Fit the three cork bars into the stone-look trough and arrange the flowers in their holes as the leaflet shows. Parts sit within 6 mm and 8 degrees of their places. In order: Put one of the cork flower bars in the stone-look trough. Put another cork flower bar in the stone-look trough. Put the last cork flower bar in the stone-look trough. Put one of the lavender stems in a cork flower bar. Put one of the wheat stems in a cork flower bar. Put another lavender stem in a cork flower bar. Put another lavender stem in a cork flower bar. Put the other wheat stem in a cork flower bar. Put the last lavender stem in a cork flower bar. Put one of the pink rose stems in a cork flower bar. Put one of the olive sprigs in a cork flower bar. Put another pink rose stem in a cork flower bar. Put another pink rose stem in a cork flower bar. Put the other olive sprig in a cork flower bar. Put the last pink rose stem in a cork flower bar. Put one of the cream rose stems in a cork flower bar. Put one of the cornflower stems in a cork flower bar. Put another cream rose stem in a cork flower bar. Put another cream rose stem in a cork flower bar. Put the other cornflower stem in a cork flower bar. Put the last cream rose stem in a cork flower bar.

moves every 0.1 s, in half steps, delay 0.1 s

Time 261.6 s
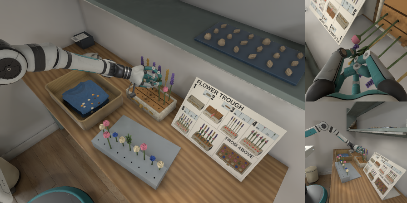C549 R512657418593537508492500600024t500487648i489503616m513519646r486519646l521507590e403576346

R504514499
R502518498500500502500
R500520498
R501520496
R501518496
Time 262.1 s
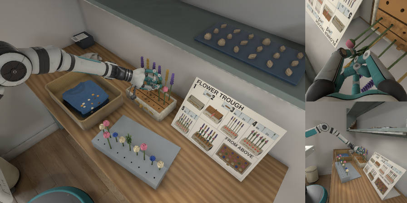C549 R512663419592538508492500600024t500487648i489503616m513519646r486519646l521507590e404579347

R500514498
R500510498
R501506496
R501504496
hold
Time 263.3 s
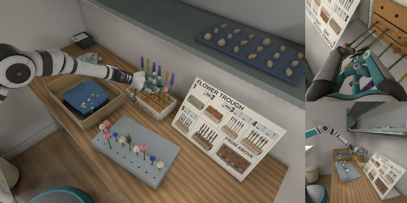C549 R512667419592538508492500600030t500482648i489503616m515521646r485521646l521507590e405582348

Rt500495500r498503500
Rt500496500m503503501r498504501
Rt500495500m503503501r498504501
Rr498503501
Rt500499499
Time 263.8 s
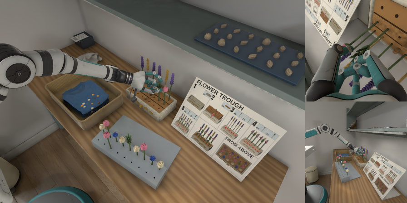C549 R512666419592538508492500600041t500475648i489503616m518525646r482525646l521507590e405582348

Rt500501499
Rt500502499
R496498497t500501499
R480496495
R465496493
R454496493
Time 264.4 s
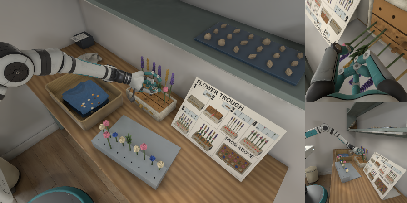C549 R508666418592538508492500600043t500476647i489503616m519526647r481526647l521507590e403579348

R453494491
R451488477500496498500
R449482462501490496500
R455474445501486494500
R465470434501482494500
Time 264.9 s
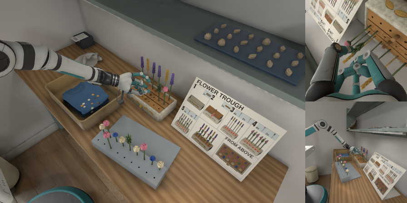C549 R495662411592535514485500599043t500476647i489503616m519526647r481526647l521507590e397567343

R474472430503480494500
R477474432503480494500
R483476433501480494500
R485476433501480494500
R487478434503480494500
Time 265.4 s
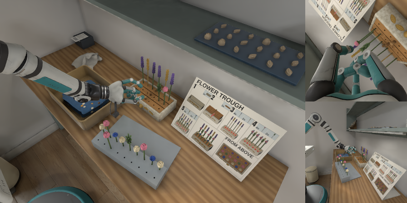C549 R488655393590530533466500594043t500476647i489503616m519526647r481526647l521507590e394553328

R489478436503480494500
R489480438501480496500
R489482438501480496500
R488484440501480496500
R488486442501480496500
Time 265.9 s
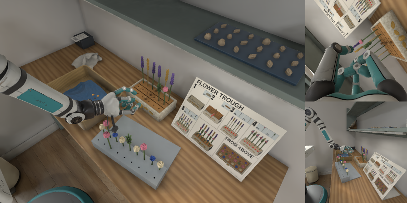C549 R485650377583526550448501586043t500476647i489503616m519526647r481526647l521507590e394546314

R488488442501480496500
R488488442501480496500
R486490443498480498500
R486494445498480498500
R486494445498478498500
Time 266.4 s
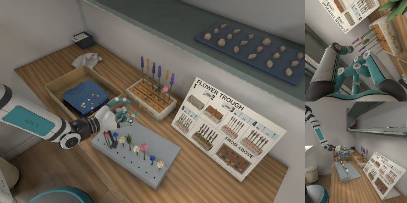C549 R481648363574524563434503575043t500476647i489503616m519526647r481526647l521507590e393542304

R484498445498478500500
R481500447498478500500
R479502449498478500500
R479506449496478501500
R477510448496476501500
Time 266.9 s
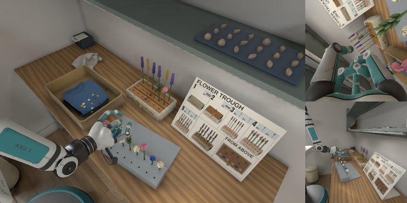C549 R475649347557526578419504559043t500476647i489503616m519526647r481526647l521507590e395541291

R473514450494474501500
R471520451493474503500
R466526453491472505500
R464532454489470505500
R462536458489468507500
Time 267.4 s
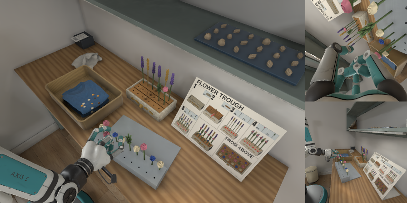C549 R467655335538533587408505538043t500476647i489503616m519526647r481526647l521507590e398543284

R460540466489466508500
R465540479489470508500
R469536493491476507500
R480526513493484505500
R490518527495490503500
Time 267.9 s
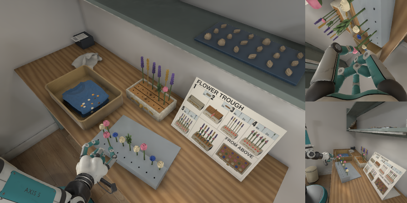C549 R457666330511543590401500512043t500476647i489503616m519526647r481526647l521507590e406547279

R495512534
R499506532
R501500518
hold
hold
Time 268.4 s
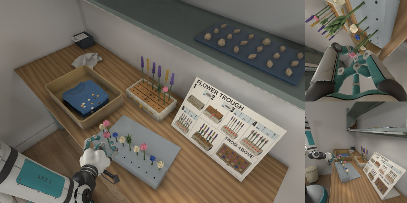C549 R457668337508544590400500510043t500476647i489503616m519526647r481526647l521507590e408549283

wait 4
R498500502
hold
hold
hold
R499498510
R499498522
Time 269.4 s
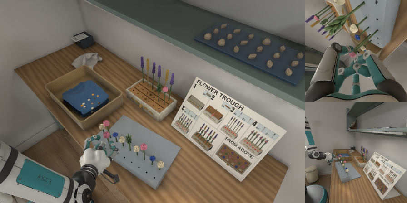C549 R457668337509544590400500510043t500476647i489503616m519526647r481526647l521507590e408549283

R500498526
R501498524
R501498522
R501498518
R500498514
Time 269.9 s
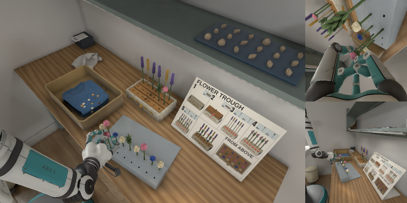C549 R457668344508544590400500510043t500476647i489503616m519526647r481526647l521507590e408549286

R499498508
R499498504
hold
hold
hold
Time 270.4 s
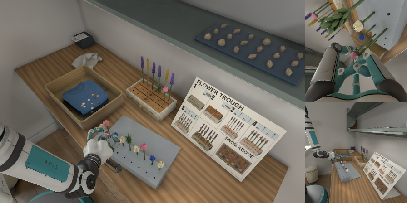C549 R458668346509544590400500510043t500476647i489503616m519526647r481526647l521507590e408549288

Rt500504501m498498501r501498501
Rt500504500m498498500r502497500
Rt500505500m498497500
Rt500505500m497496499r503496499
Rt500505500r503496499
Rt500505499m497496499r503496499
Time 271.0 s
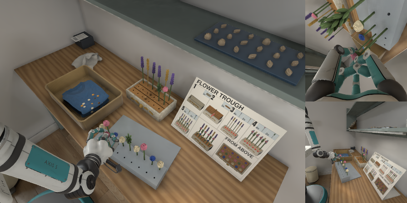C549 R457668346509544590400500510031t500483647i489503616m516522646r484522646l521507590e408549288

Rt500505499m497496499r503496499
Rt500505499r503496499
Rt500505499m497496498r503496498
Rt500505499r503496498
hold
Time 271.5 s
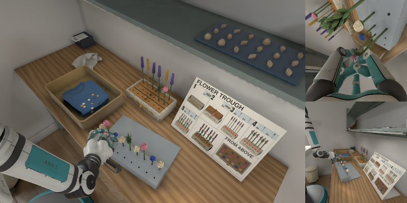C549 R458668346509544590400500510026t500486647i489503616m515520646r486519646l521507590e408549288

Rt500506498
hold
R500496498
R504492499
R502478498
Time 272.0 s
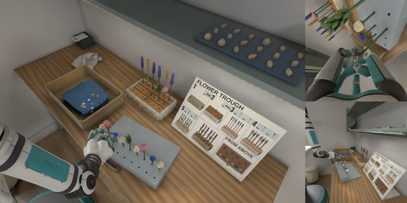C549 R458667346509544590400500510025t500486648i489503616m515520646r487519646l521507590e408549287

R498462498
R496452499
R498450500
R498448498498500500500
R501446496496504499500
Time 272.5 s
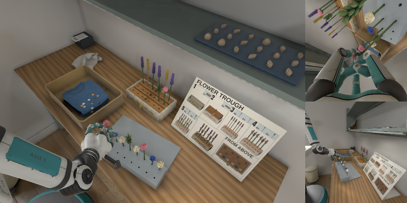C549 R458655346509544589400500510025t500486648i489503616m515520646r487519646l521507590e397542287

R505438497494516499500
R508430501492528497500
R513426510495536495500
R519426523499540496500
R523432536503542496500
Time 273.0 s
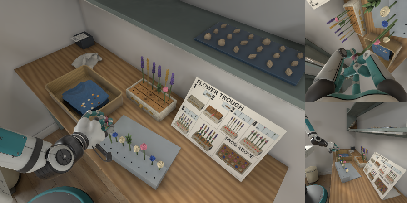C549 R462636348533548581407503536025t500486648i489503616m515520646r486519646l521507590e371533287

R526442544507542497500
R524456546507536497500
R522468546507530497500
R520478543506526499500
R518484543506522499500
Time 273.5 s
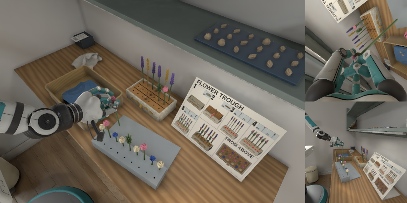C549 R469625360559543568424502564025t500486648i489503616m515520646r486519646l521507590e361532287

R518486543506520499500
R518490541504518501500
R517492539504514501500
R517494539504514501500
R517496539504514503500
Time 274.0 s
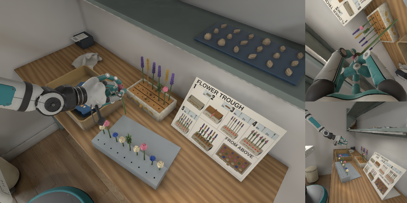C549 R474623371568541561434500575025t500486648i489503616m515520646r486519646l521507590e365533290

R517498539504512503500
R517500539502512500500
R516502541502512500500
R518500541502512502500
R520502541502512502500
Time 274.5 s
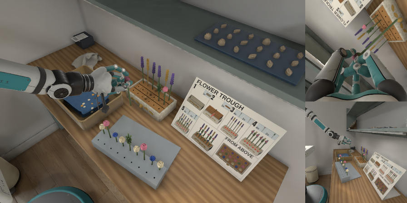C549 R480623384575541552444497583025t500486648i489503616m515520646r486519646l521507590e372535299

R520504543502514500500
R522506544502514500500
R524506546502516502500
R525508548500516502500
R527510552500518502500
